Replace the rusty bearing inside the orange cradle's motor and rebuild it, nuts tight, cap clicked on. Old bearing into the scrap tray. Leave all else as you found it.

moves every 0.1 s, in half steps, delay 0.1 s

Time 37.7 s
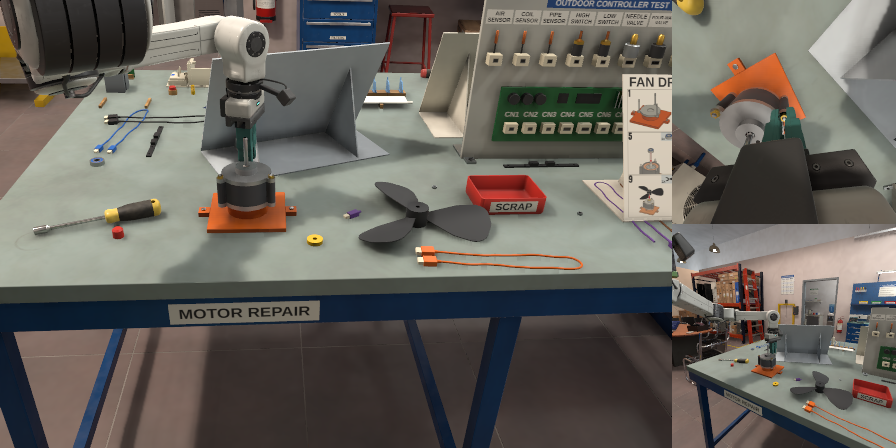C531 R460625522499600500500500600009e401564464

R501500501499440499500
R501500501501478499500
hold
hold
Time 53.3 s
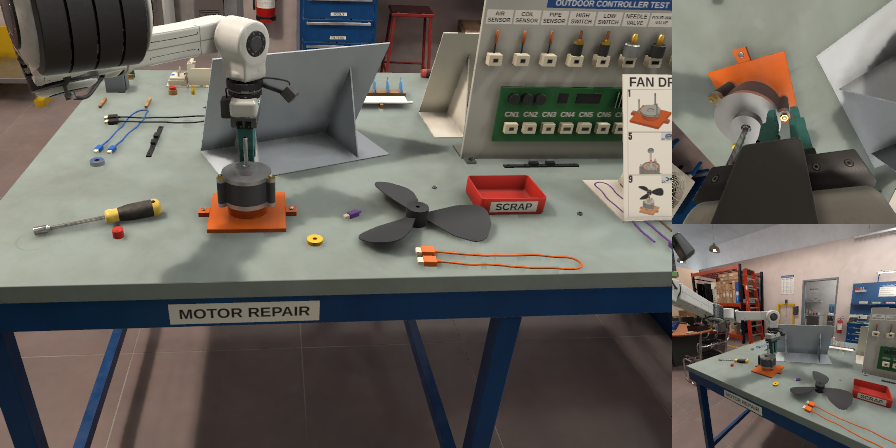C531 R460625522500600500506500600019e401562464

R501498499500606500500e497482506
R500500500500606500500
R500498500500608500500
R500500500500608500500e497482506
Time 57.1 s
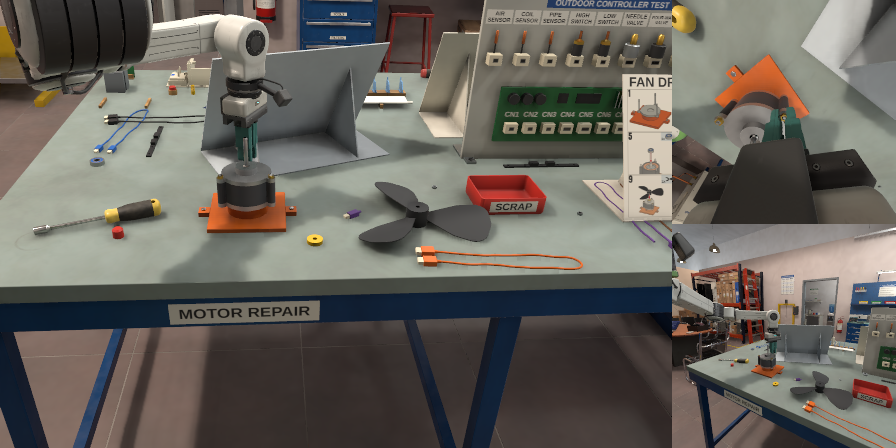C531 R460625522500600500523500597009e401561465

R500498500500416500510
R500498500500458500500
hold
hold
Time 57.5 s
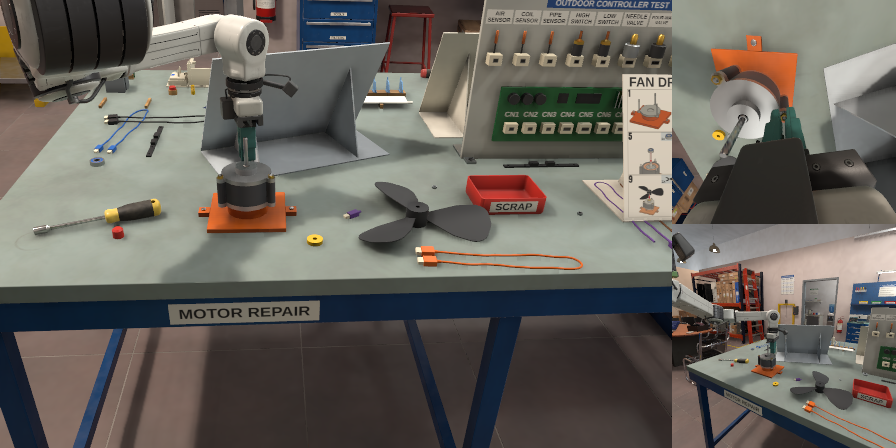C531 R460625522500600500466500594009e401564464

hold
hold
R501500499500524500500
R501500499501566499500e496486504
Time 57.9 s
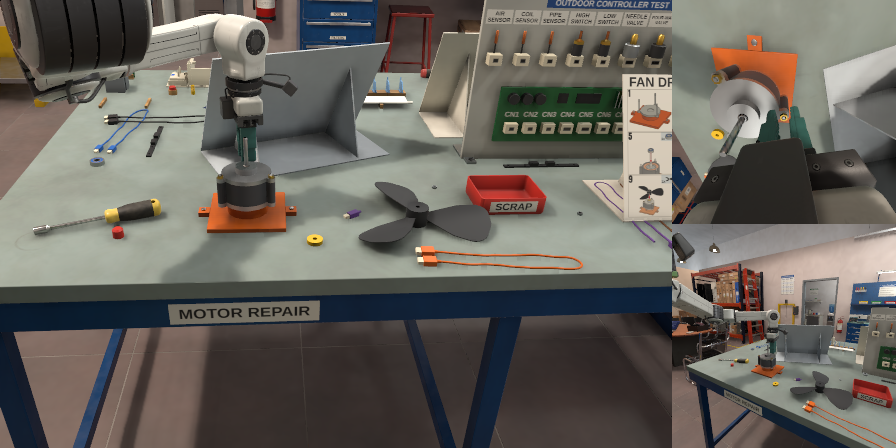C531 R460624522500600500468500595019e401564464

R501500499501596499500
R500500500500606500500
R500500500500606500500e497480508
R500498500500608500500
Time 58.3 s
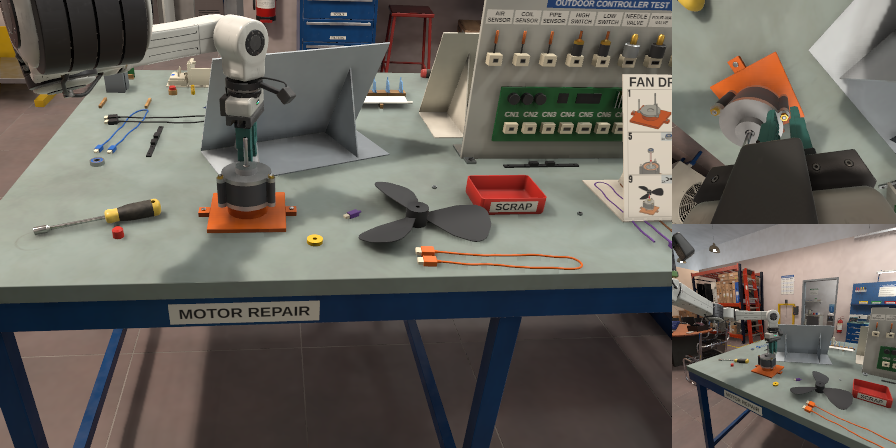C531 R461625522500600500535500594019e400560465

R499498499500608500500
R500500500500608500500e496480504
R500500500500606500500
R500498500500606500500
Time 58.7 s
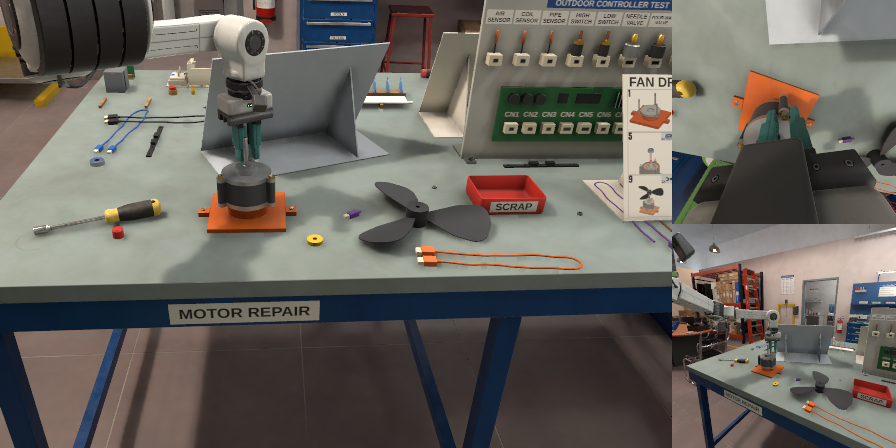C531 R460625522500600500591500542019e400556466

R501500499500608500500e498486504
R500498500500608500500
R500498500500608500500
R500500500500606500500e500488503
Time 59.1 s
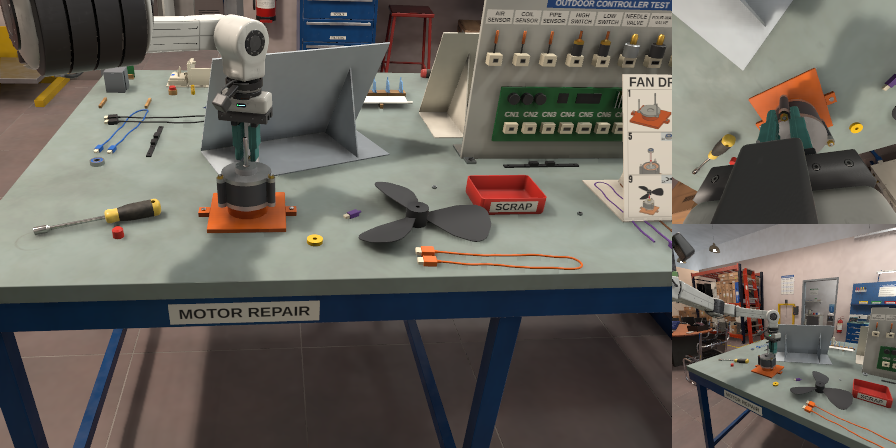C531 R460624522500600500594500465019e400554467

R500500500500606500500
R499498499500608500500e498484504
R499500499500584500500
R500498500501542499500
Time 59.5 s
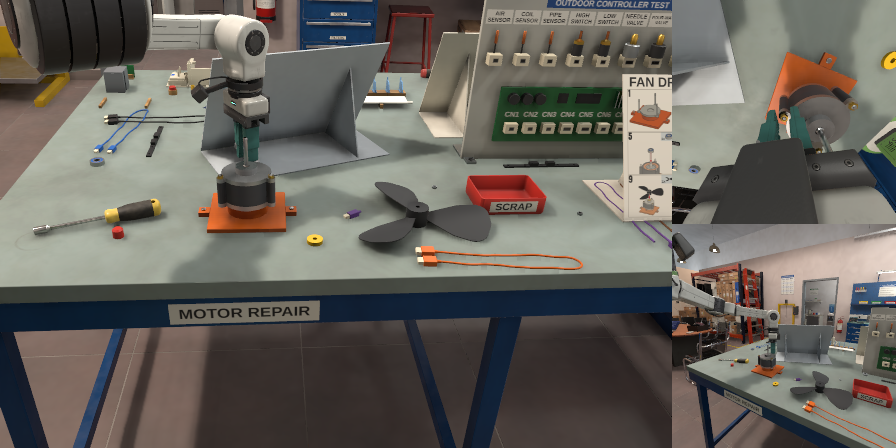C531 R460624522500600500543500410019e400551468

hold
hold
hold
R500502500500500500481
hold
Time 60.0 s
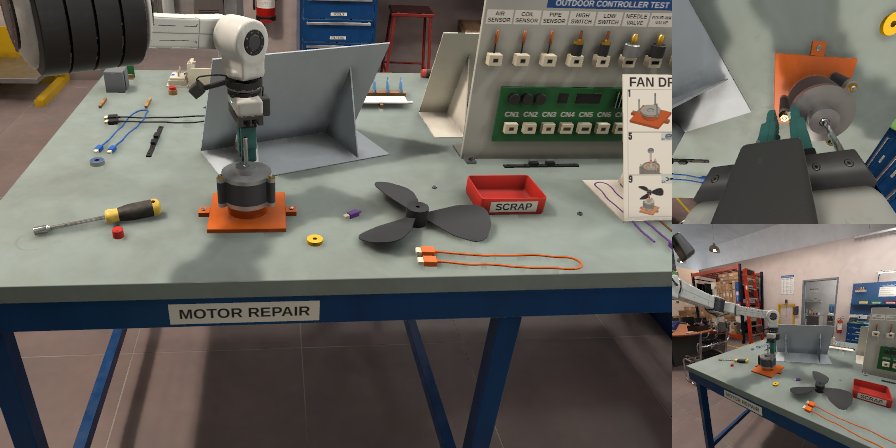C531 R460625522500600500534500406019e399551468

hold
R499500499500492503500
R499500499499456501500
R500500500500418500500e501506499
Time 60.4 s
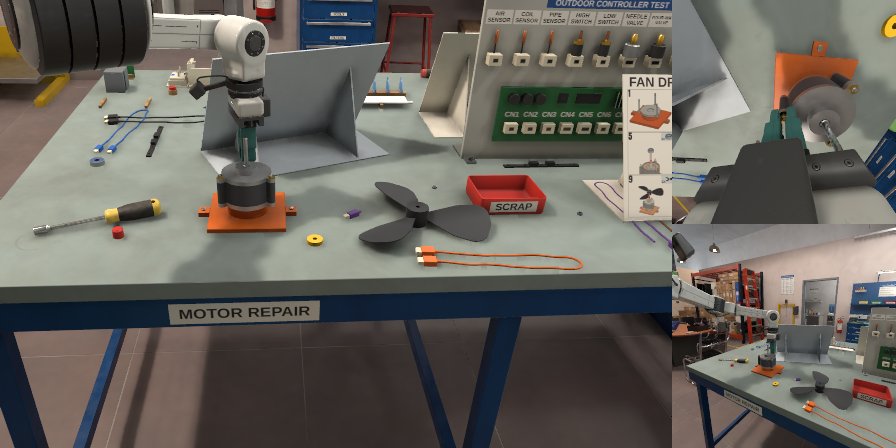C531 R460625522499600500539500408009e400551468

R500500500500398500500
R500500500500392500500e500508497
R500498500500392500500
R500498500500392500500
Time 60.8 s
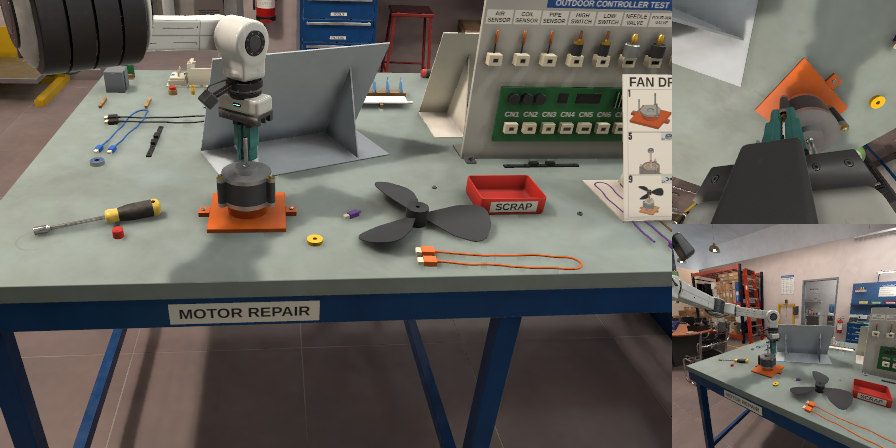C531 R460625522500600500595500467009e400553467

R500498500500392500500e500516494
R500498500500394500500
R500498500500394500500e500510497
R501498499500392500500
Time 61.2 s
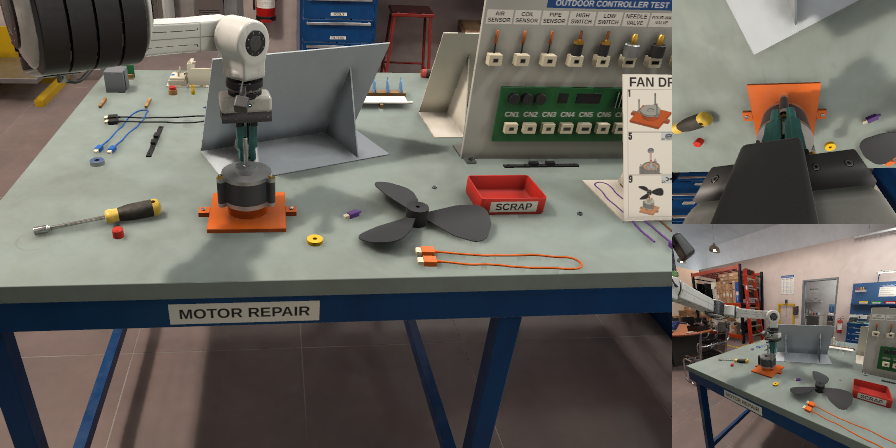C531 R460625522500600500590500543009e400557466

R501498499500392500500
R501498499501394499500e499514493
R500498500501394499500
R500498500500392500500
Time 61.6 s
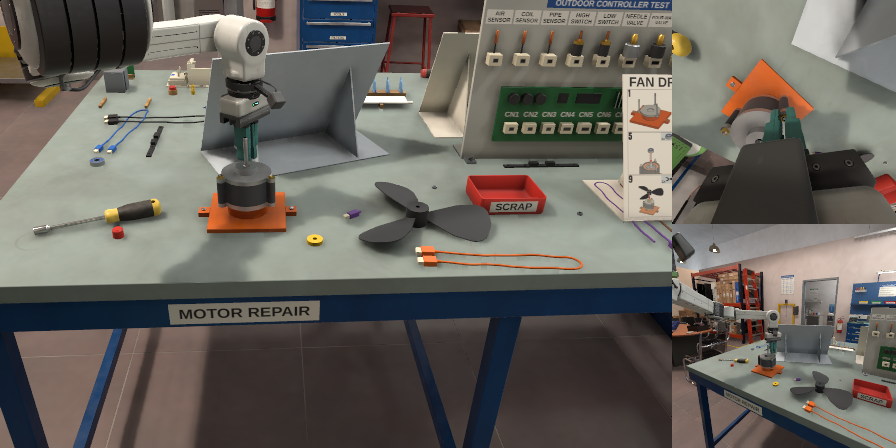C531 R460625522500600500533500594009e400560465

R500498500500392500500e503518494
R500498500501400499510
R501498501500436500500
R501498501500476500500
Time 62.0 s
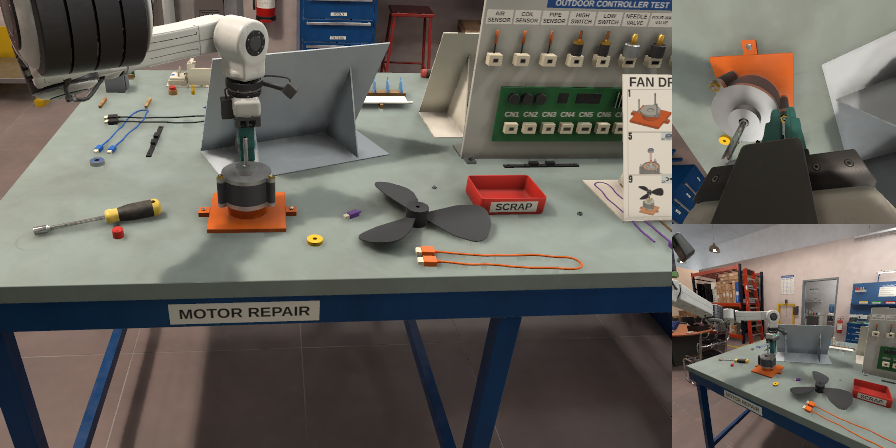C531 R460625522500600500468500595009e401564464

hold
hold
hold
R500500497500508500500
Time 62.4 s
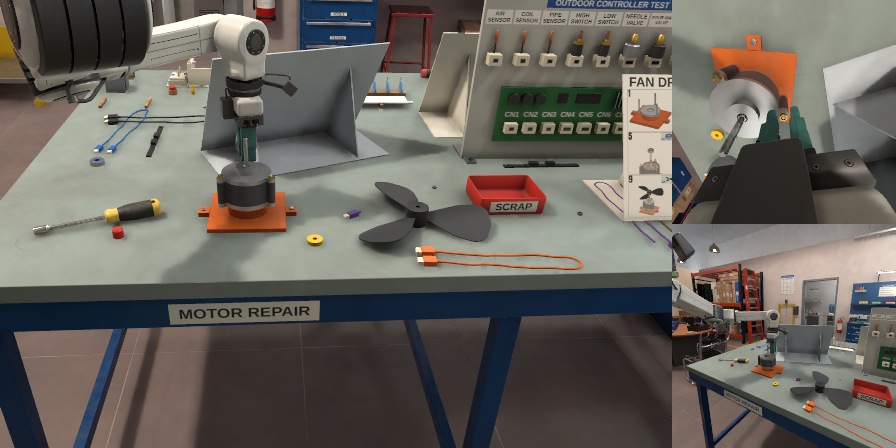C531 R460624522500600500466500594019e401564464

R500500497500544500500e497488503
R500500500500582500500
R500500500500602500500
R500500500500608500500e496480507
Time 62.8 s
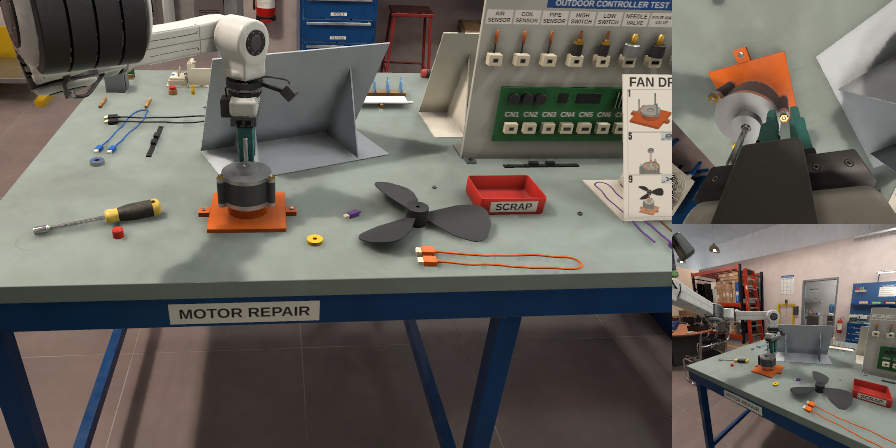C531 R460625522500600500515500599019e401561465

R500498500500608500500
R500498500500608500500
R501500499500608500500e497482506
R500500500500608500500
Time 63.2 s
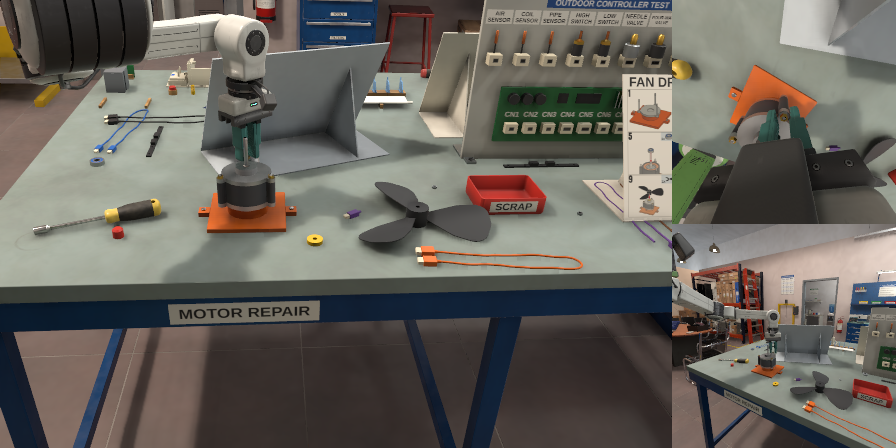C531 R460625522500600500581500558019e400557466

R500498500500606500500
R499500499500606500500e498486504
R500498500500608500500
R500498500500608500500e500482506
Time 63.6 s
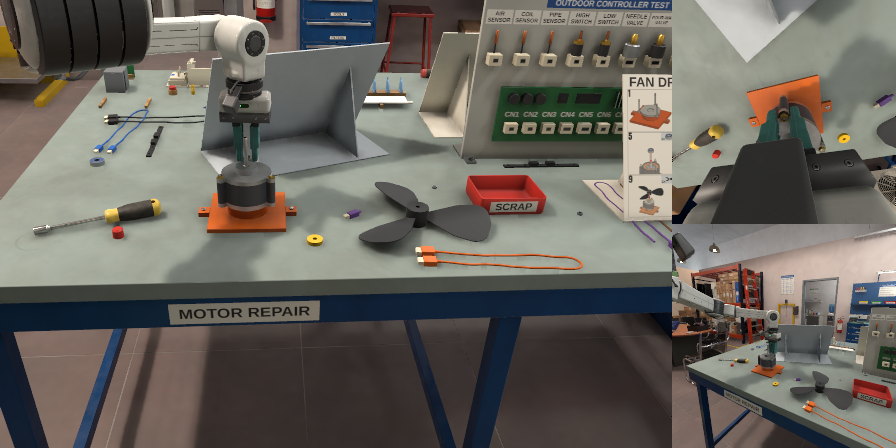C531 R460625522500600500599500484019e400554467

R501500499500606500500
R500500500500606500500
R499500499500608500500e500486506
R500498500500600500500
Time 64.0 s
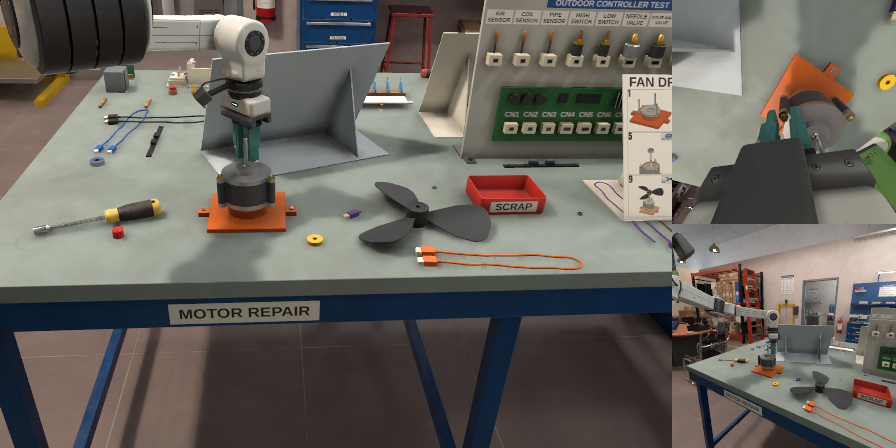C531 R460625522500600500559500419019e400551468

R500498500500564500500
R500498500500524500500
hold
hold
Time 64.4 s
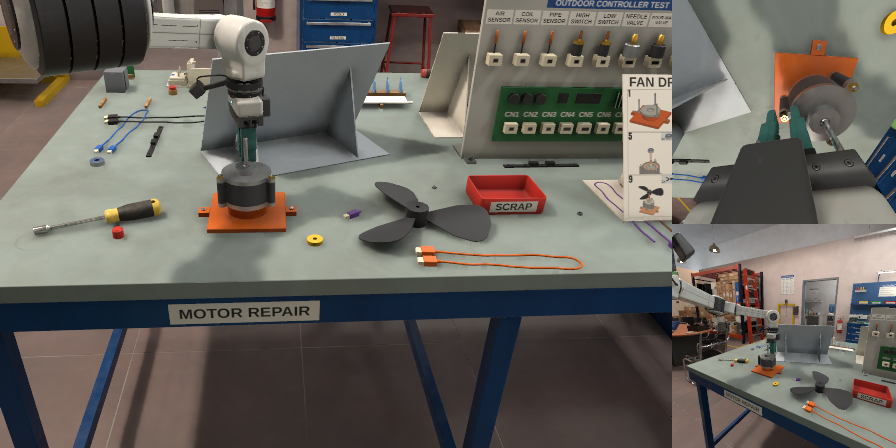C531 R460625522500600500533500406019e400551468

R500500500500500500481
hold
hold
hold
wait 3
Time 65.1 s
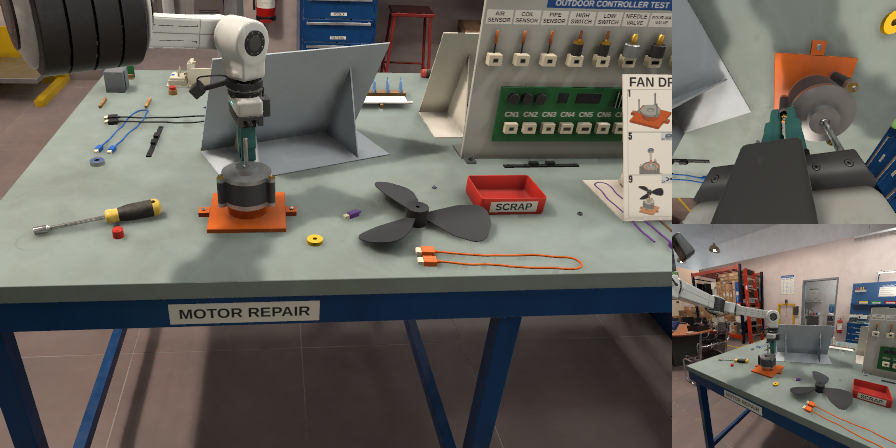C531 R460625522500600500533500406009e400551468

hold
R500498500500476500500
R500498500500434500500
R500498500500404500500e500506497
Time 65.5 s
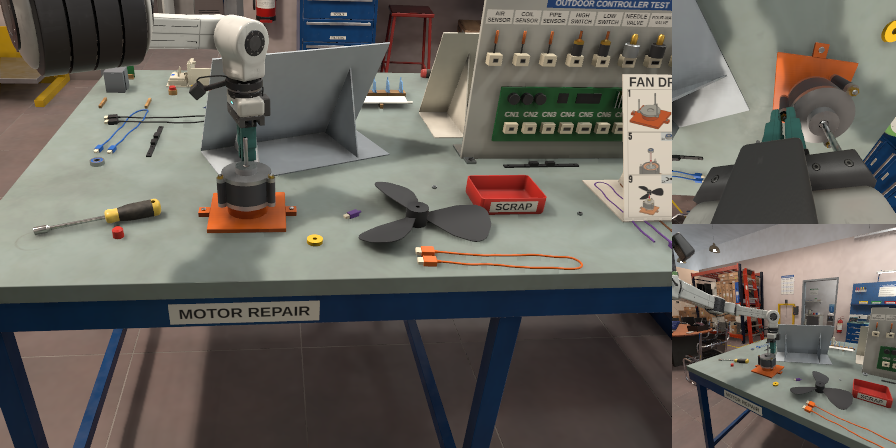C531 R460625522500600500553500415009e400552468

R500498500500394500500
R500498500500394500500
R500498500500394500500e500510497
R500498500500394500500
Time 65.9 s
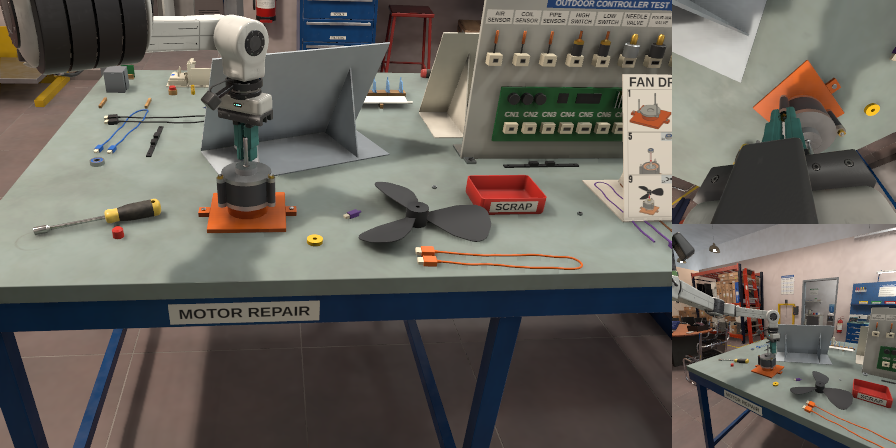C531 R460625522500600500597500476009e400554467

R500498500500392500500
R500498500500392500500e503514497
R500498500500392500500
R500498500500392500500e500508497
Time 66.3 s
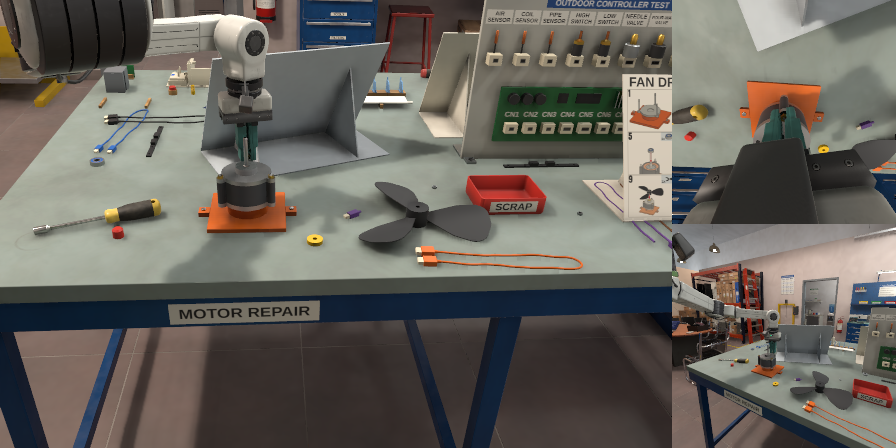C531 R460625522500600500590500543009e400556466

R500498500500394500500
R500498500500394500500
R500498500500392500500e503518494
R500498500500392500500
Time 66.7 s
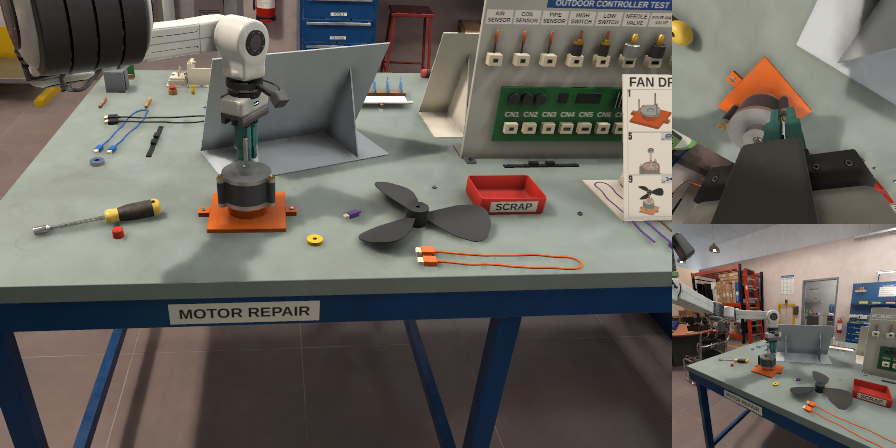C531 R460625522500600500533500594009e400559465

R500498500500394500500
R500498500500416500510e502510496
R500498500501458499500
hold
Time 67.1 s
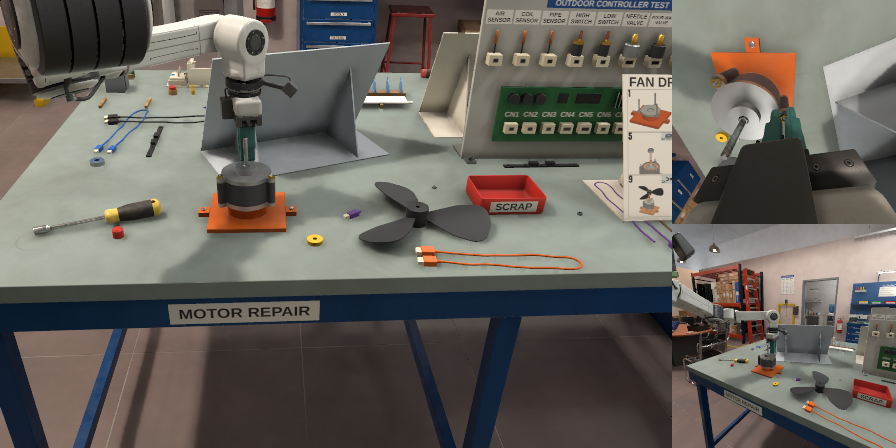C531 R460625522500600500468500595009e401563464

hold
R500498500501500501500
hold
R501500499500524500500
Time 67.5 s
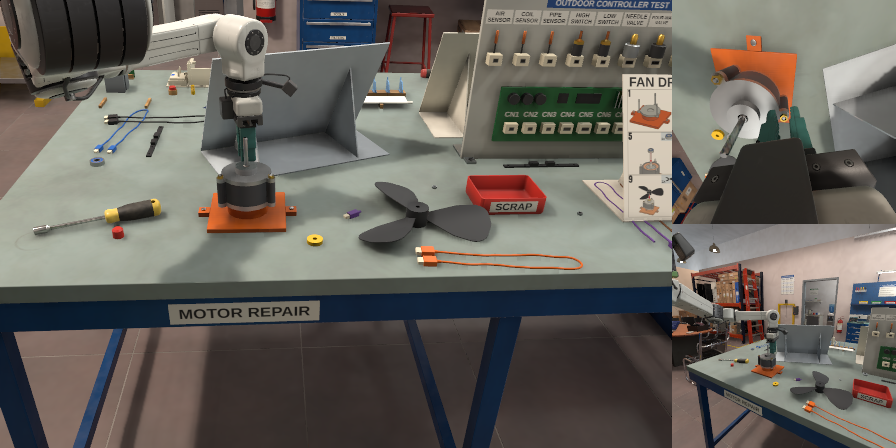C531 R460624522500600500467499594019e401563464

R501500499500566500500
R500498500500596500500
R500498500500606500500e497478508
R500500500499606501500
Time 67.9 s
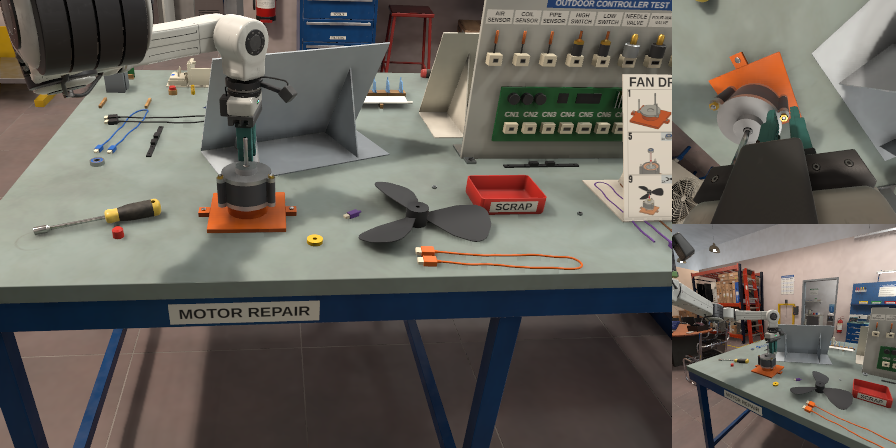C531 R460624522500600500516500599019e400561465

R500500500500608500500
R501500499500608500500e496482504
R499500499500606500500
R500498500500606500500
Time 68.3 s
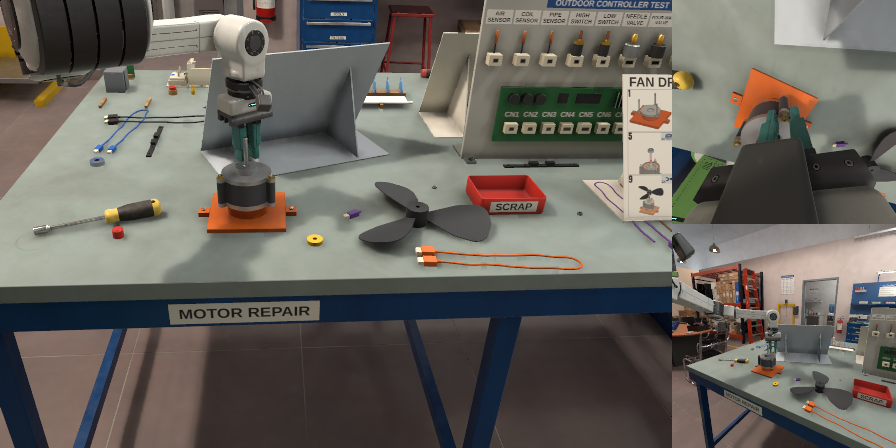C531 R460624522500600500586500550019e400556466

R500500500500608500500e500484506
R500498500500608500500
R500498500500608500500
R501500499500608500500e500484506
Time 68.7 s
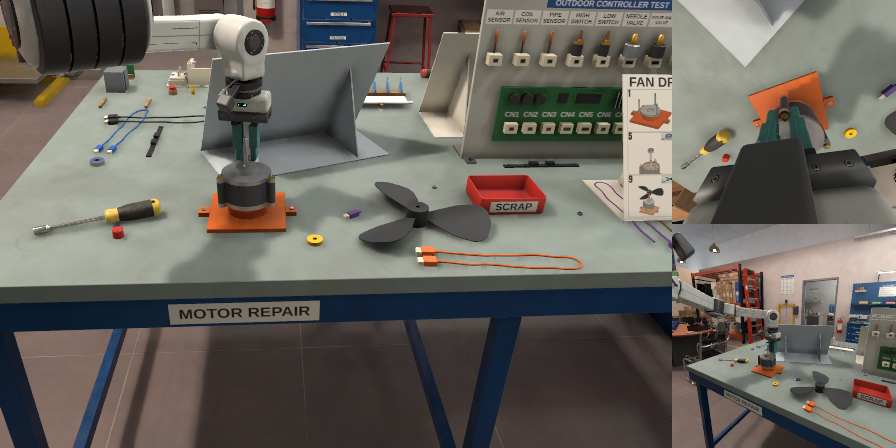C531 R460624522500600500597500474019e400554467

R501500499500606500500
R499498499500606500500
R500498500500608500500
R500500500501584501500e501488504
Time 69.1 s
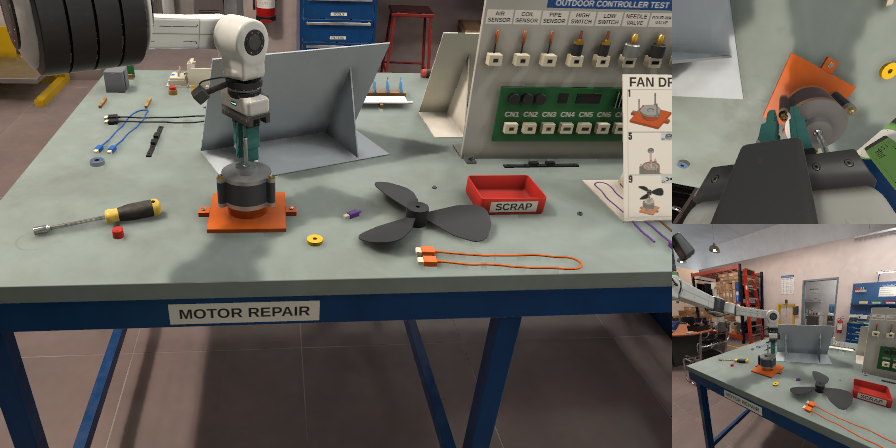C531 R460624522500600500550500413019e399551468

R500500500500542500500
hold
hold
hold
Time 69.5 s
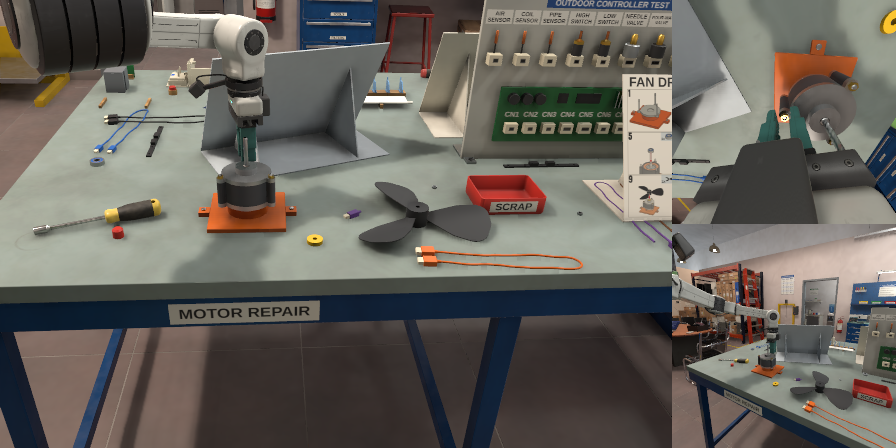C531 R460624522500600500533500406019e400550468

R501500499500500500481
hold
R500498500
hold
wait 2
